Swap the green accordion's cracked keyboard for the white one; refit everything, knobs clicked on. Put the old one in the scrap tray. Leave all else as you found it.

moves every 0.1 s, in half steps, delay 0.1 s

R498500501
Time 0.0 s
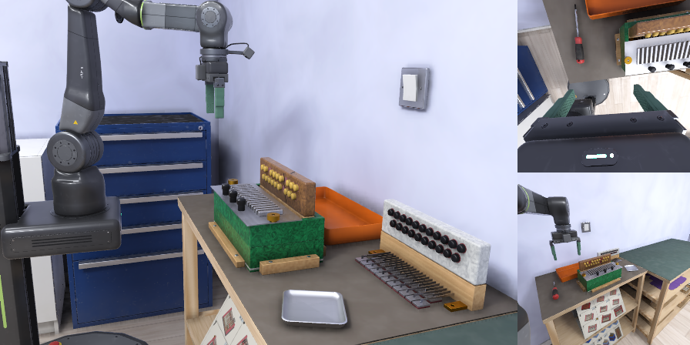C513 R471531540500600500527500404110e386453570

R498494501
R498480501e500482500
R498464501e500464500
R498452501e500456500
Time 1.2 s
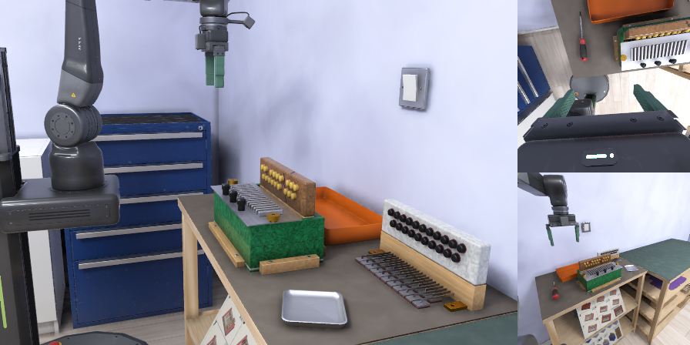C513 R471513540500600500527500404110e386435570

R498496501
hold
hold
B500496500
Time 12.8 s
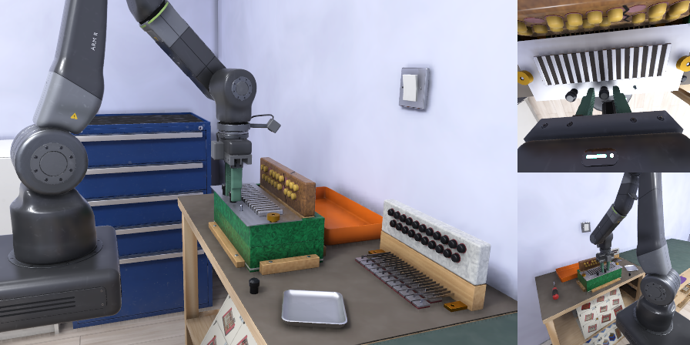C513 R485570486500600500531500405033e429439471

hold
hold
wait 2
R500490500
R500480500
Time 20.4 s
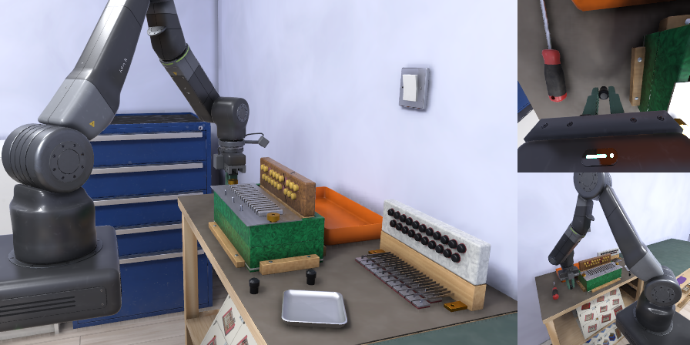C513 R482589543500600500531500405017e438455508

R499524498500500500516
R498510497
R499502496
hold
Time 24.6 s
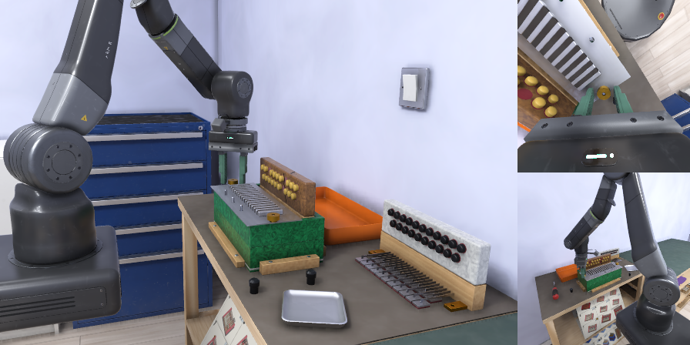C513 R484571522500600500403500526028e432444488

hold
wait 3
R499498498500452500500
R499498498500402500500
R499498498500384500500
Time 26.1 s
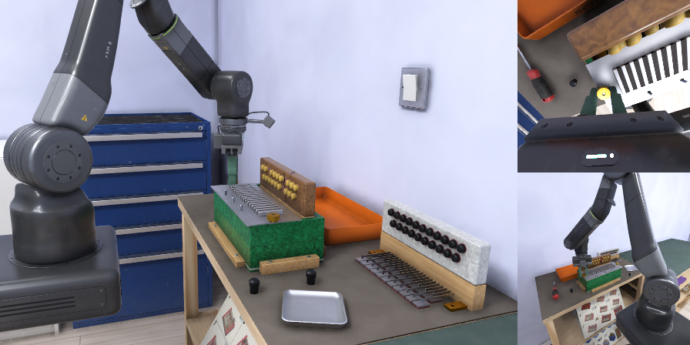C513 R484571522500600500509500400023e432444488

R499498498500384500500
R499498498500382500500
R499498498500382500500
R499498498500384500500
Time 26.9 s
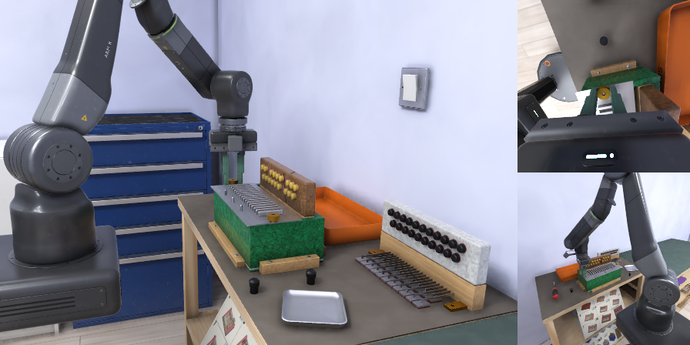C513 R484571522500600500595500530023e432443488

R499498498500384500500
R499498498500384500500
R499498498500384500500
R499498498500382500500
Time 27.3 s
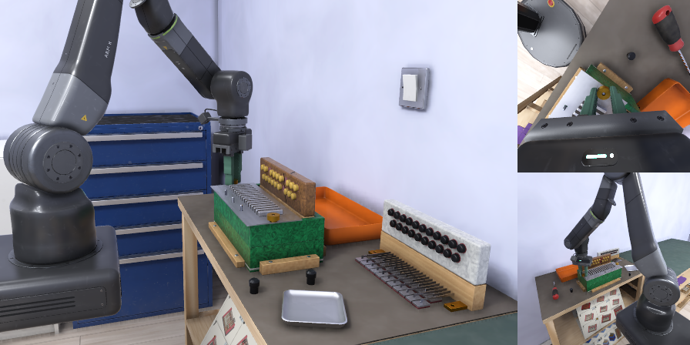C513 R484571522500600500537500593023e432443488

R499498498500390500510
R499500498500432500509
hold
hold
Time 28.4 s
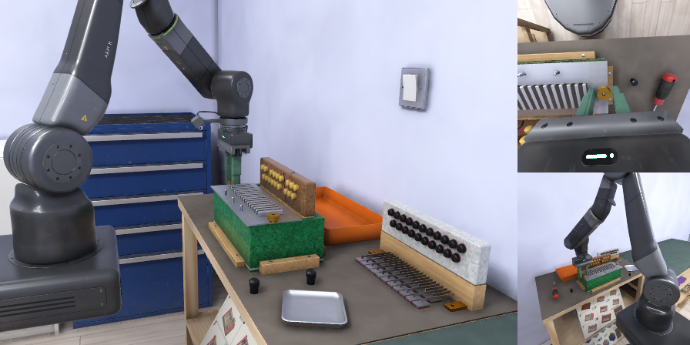C513 R484571522500600500464500593032e432443488

R499498498500598500500
R499500498500614500500
R499500498500616500500
R499498498500618500500
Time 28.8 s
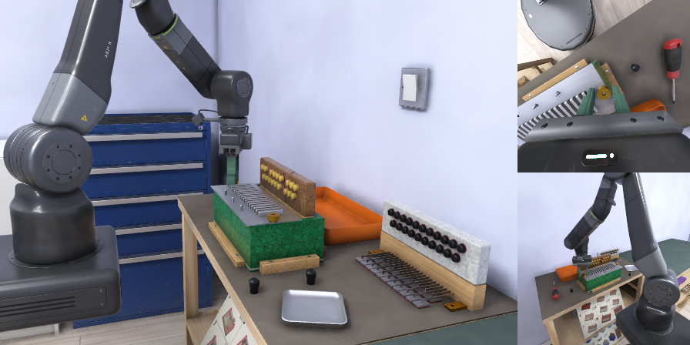C513 R484571522500600500522500598032e432443488

R499498498500618500500
R499500498500616500500
R499500498500616500500
R499498498500616500500
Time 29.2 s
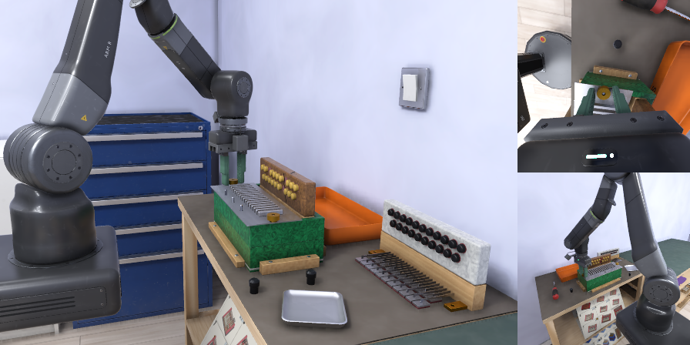C513 R484571522500600500590500544032e432443488

R499498498500618500500
R499498498500618500500
R499500498500616500500
R499500498500616500500
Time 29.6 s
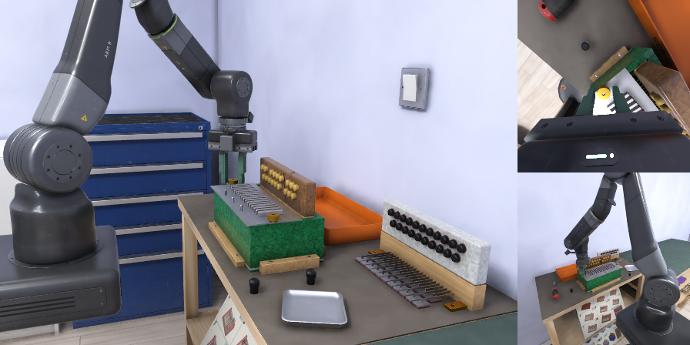C513 R484571522500600500595500468032e432443488

R499498498501616502500
R499498498500616500500
R499498498500618500500
R499500498500618500500
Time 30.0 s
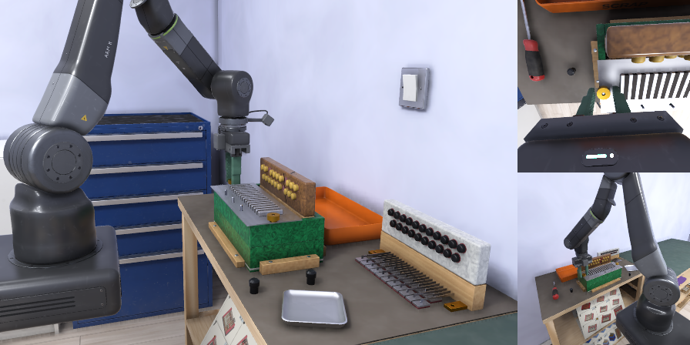C513 R484571522500600500525500403032e432443488

R499500498500616500500
R499500498502616499500
R499498498502616499500
R499498498500616500500
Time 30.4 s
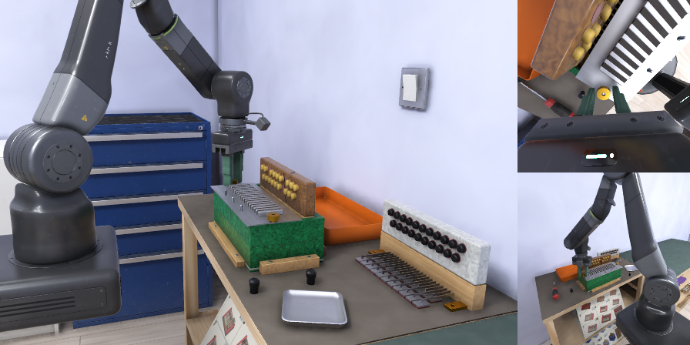C513 R484571522500600500450500414032e432444488

R500498500500618500500
R500500500500618500500
R499500498500608500468
R499498498500566500500
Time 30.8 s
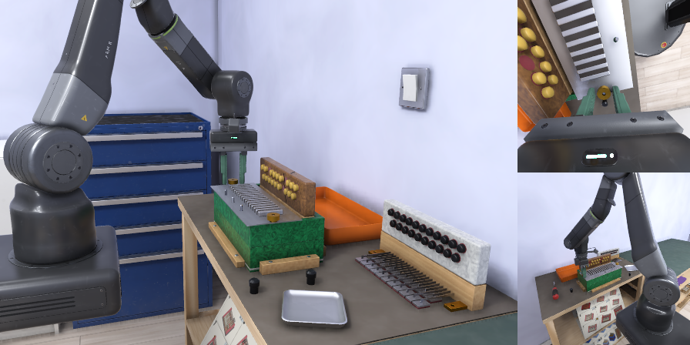C513 R484571522500600500400500496032e432444488

R499498498500524500500
hold
R499498498500490500500
R499498498500448500500
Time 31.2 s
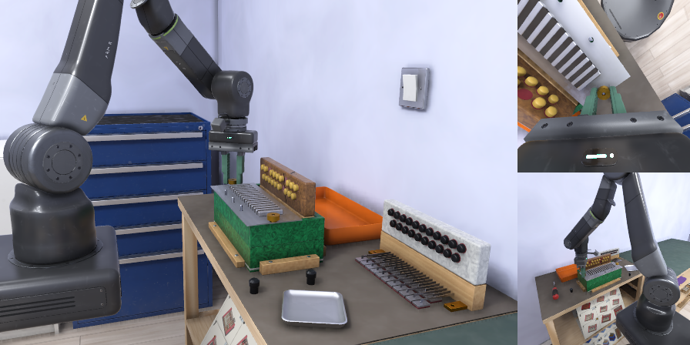C513 R484571522500600500404500527022e432444488

R499498498500406500500
R499498498500388500500
R499498498500384500500
R499498498502384499500
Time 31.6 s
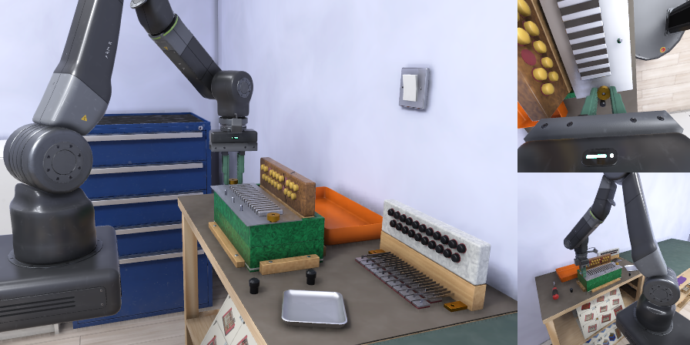C513 R484571522500600500405500468022e432444488

R499498498500384500500
R499498498500382500500
R499498498500382500500
R499498498500384500500
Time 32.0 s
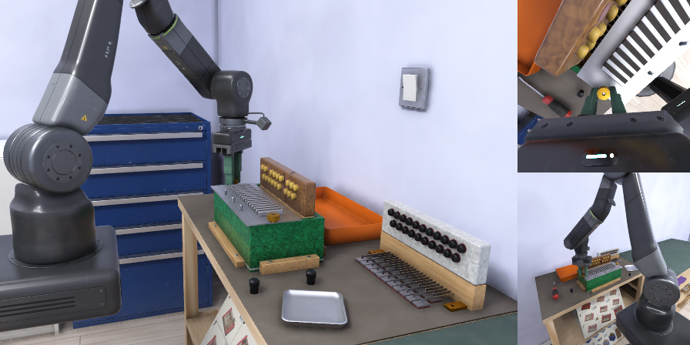C513 R484571522500600500466500406022e432443488

R499498498500384500500
R499498498500384500500
R499498498500384500500
R499498498500382500500
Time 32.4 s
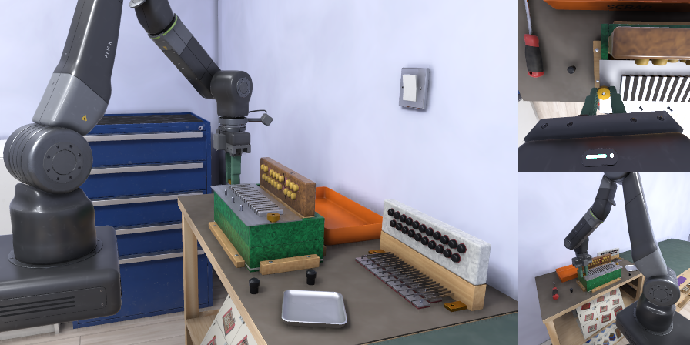C513 R484571522500600500551500414022e432443488

R499498498500382500500
R499498498500384500500
R499498498500384500500
R499498498500382500500
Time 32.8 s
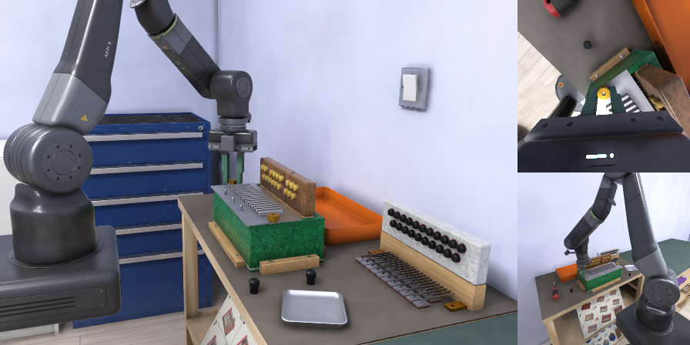C513 R484571522500600500599500485022e432443488

R499498498500382500500
R499498498500384500500
R499498498500384500500
R499498498500384500500
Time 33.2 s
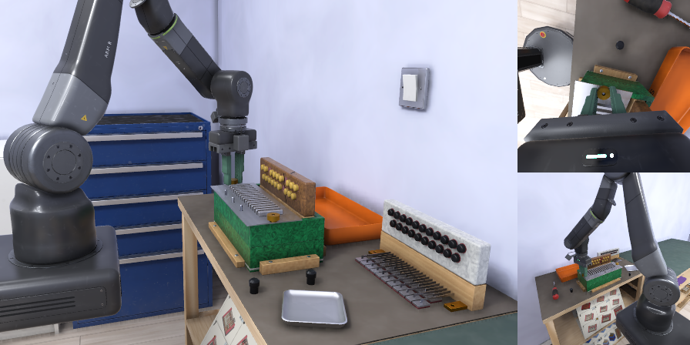C513 R484571522500600500574500568022e432443488

R499498498500382500500
R499498498500382500500
R499498498500392500510
R499498498500434500500
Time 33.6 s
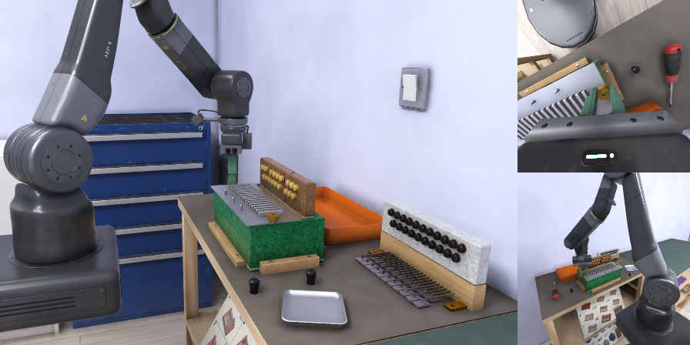C513 R484571522500600500493500600022e432443488

R499498498500476500500
hold
hold
hold
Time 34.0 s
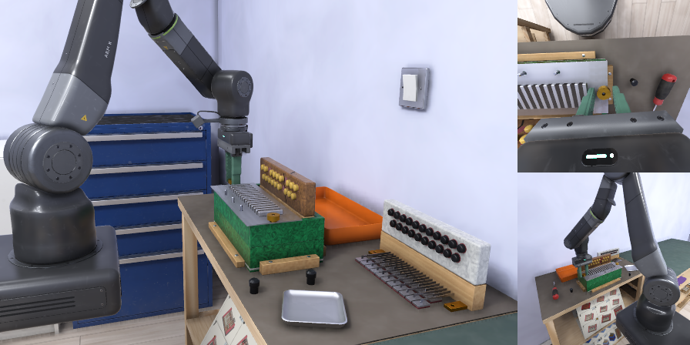C513 R484571522500600500464500593032e432443488

hold
hold
R499500498500550500500
R499500498500600500500
R499498498500616500500
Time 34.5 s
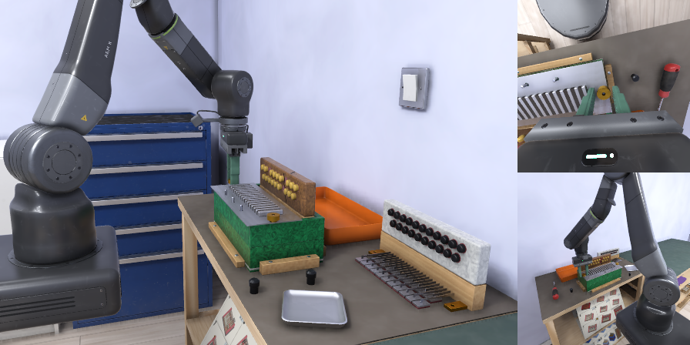C513 R484571522500600500489500599032e432443488

R499498498500616500500
R499498498500616500500
R499500498500616500500
R499500498500616500500
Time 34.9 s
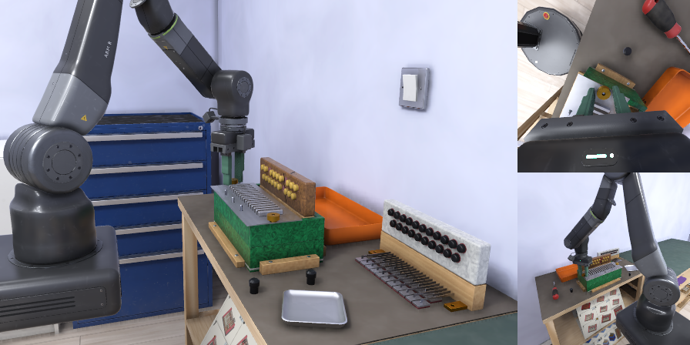C513 R484571522500600500570500571032e432443488

R499498498500616500500
R499498498498618501500
R499500498498618501500
R499500498500616500500
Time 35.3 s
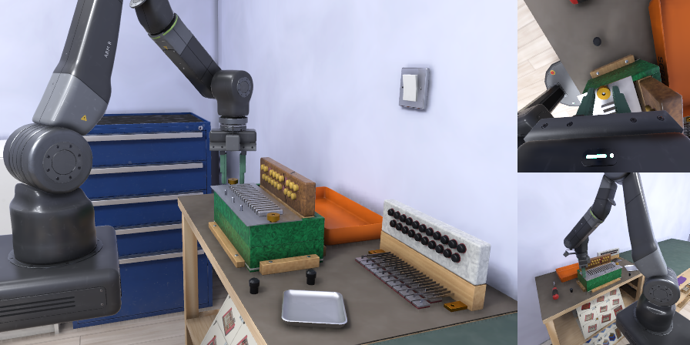C513 R484571522500600500599500490032e432443488

R499498498500616500500
R499498498500616500500
R499500498500616500500
R499500498500618500500
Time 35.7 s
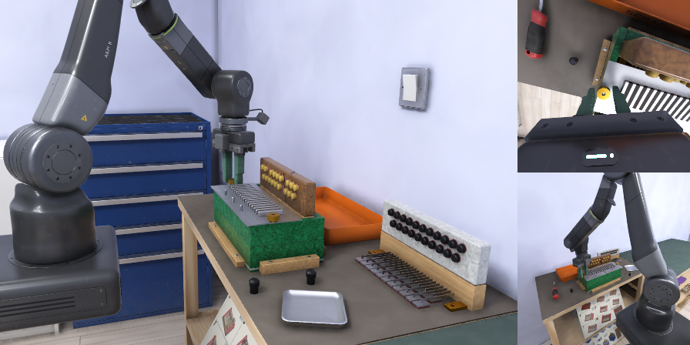C513 R484571522500600500555500417032e432443488

R499498498500618500500
R499498498500616500500
R499498498500616500500
R499500498500616500500
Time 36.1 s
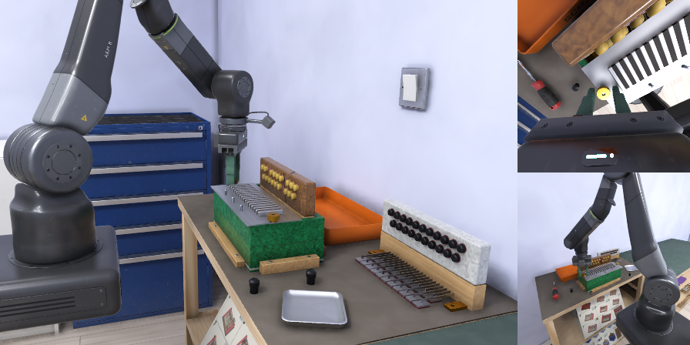C513 R484571522500600500470500405032e432443488

R499500498499616498500
R499498498499616498500
R499498498502618499500
R499498498502618499500
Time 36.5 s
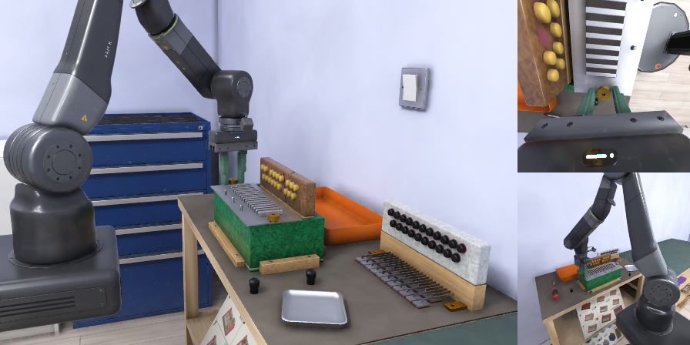C513 R484571522500600500407500463032e432443488

R499500498500608500468
R499500498500566500500
R499498498500524500500
hold
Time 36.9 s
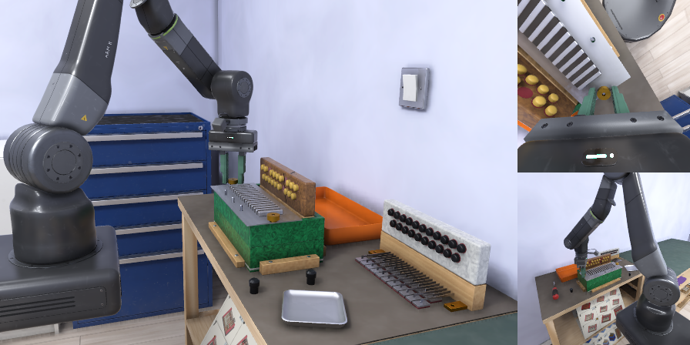C513 R484571522500600500403500526024e432443488

hold
hold
R499498498500490500500
R499498498500450500500
R499498498500406500500
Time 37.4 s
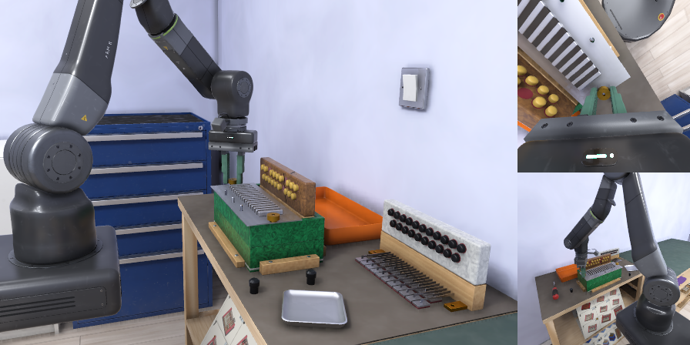C513 R484571522500600500403500523023e432443488

R499498498500388500500
R499498498500384500500
R499498498500384500500
R499498498500384500500
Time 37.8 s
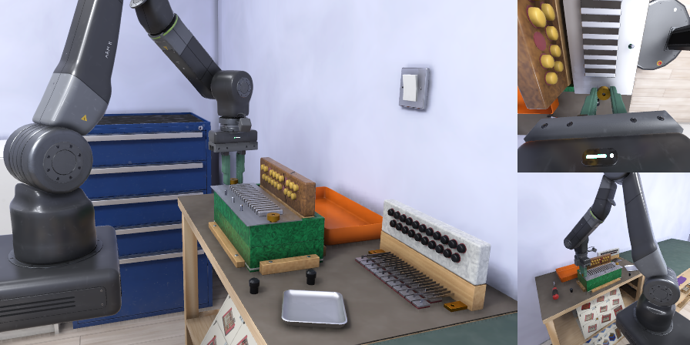C513 R484571522500600500409500458023e432443488

R499498498500382500500
R499498498500382500500
R499498498500384500500
R499498498500384500500
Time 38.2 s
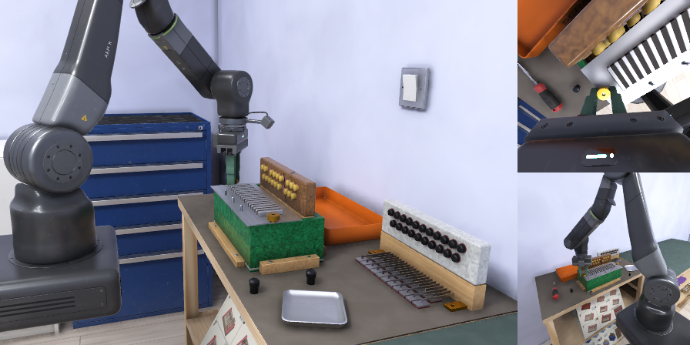C513 R484571522500600500487500401023e432443488

R499498498500382500500
R499498498500382500500
R499498498500384500500
R499498498500384500500
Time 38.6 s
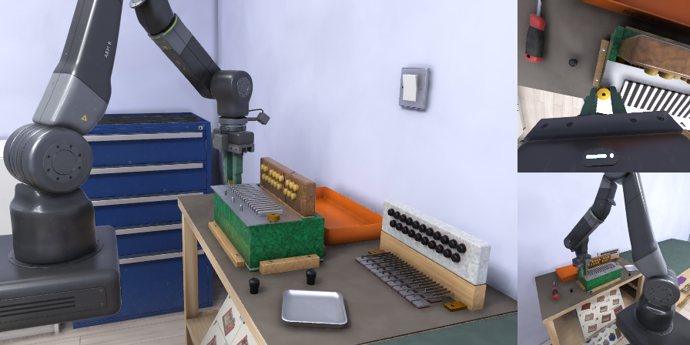C513 R484571522500600500569500428023e432443488

R499498498500384500500
R499498498500384500500
R499498498500382500500
R499498498500382500500
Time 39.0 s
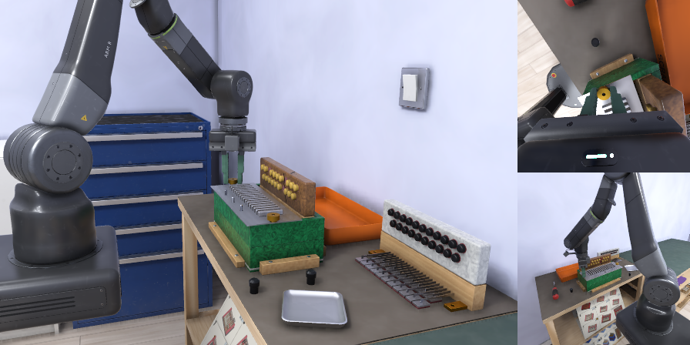C513 R484571522500600500600500507023e432443488

R499498498500384500500
R499498498500384500500
R499498498500382500500
R499498498500382500500
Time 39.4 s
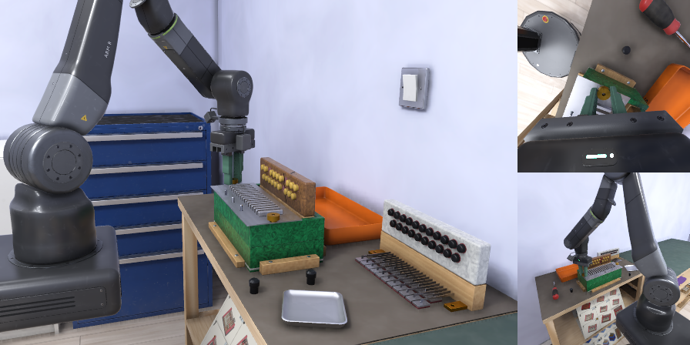C513 R484571522500600500557500582023e432443488

R499498498500384500500
R499498498500392500510
R499498498500432500509
R499498498500476500500
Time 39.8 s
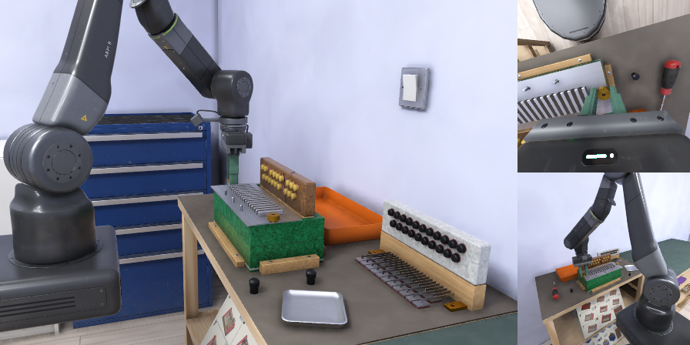C513 R484571522500600500474500597023e432443488

hold
hold
hold
hold
hold
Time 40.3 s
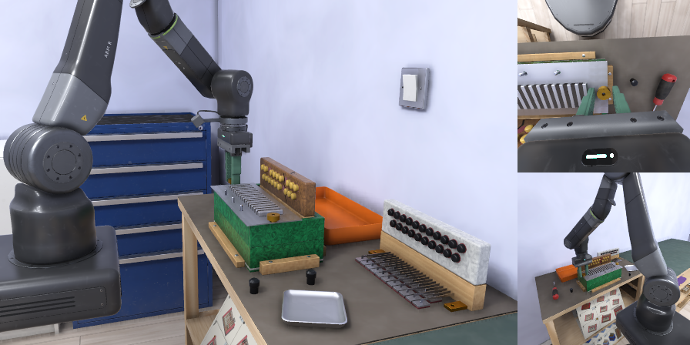C513 R484571522500600500464500593032e432443488

R499498498500550500500
R499498498500600500500
R499500498500616500500
R499500498499616498500
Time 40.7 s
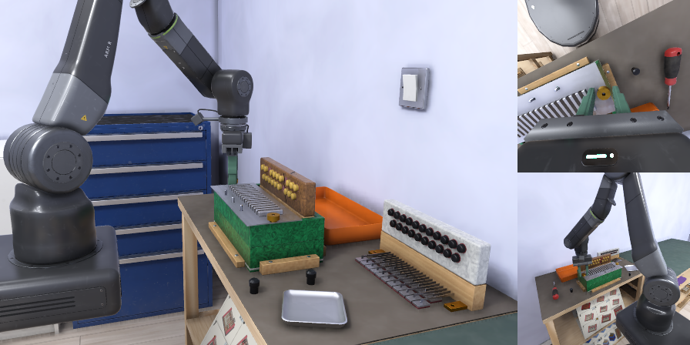C513 R484571522500600500511500599032e432443488

R499498498499616498500
R499498498500616500500
R499500498500616500500
R499500498500616500500
